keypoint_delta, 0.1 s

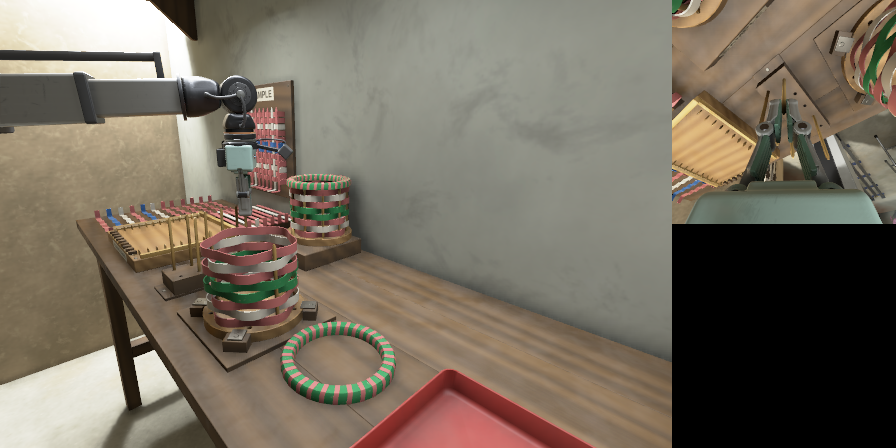R -195 176 726, 0 100 0, 11 0 -99, 5. Base. Camera 327, 0 28 96, 100 0 0

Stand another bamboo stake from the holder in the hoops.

R500500500500500495499500505 B500500500
